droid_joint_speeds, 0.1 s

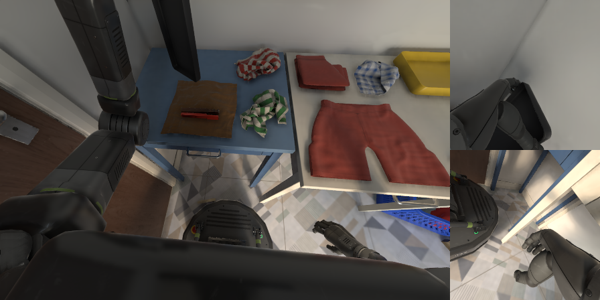R joints -44 87 -37 113 -83 -26 129, 112 -381 523, -7 -5 -100, 82 57 -9, 50, tips 15 14 124, 21 79 125, 4 79 125, -13 79 122, -27 82 110. L joints 70 13 -12 111 5 -92 95, 644 191 1134, 79 -54 -29, -57 -82 -2, 96, tips 15 26 116, 21 -117 117, 5 -115 120, -12 -115 117, -29 -110 98. Torso joints 170. Base. Head 5 55. Camera 152 5 1226, 41 5 -91, 9 -100 -2

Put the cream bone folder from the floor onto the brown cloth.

[0.00, 0.00, 0.00, 0.00, 0.01, 0.01, 0.00, 0.48, 0.000, 0.000, 0.000, 0.000, 0.000, 0.000, 0.000, 0.000, 0.000, 0.000, 0.000, 0.000, 0.000, 0.000, 0.000, 0.11, 0.10, 0.08, -0.29, 0.55, 0.09, -0.42, 0.00, 0.000, 0.000, 0.000, 0.000, 0.000, 0.000, 0.000, 0.000, 0.000, 0.000, 0.000, 0.000, 0.000, 0.000, 0.000, 0.000, 0.000, 0.000, 0.00, 0.00, 0.00]
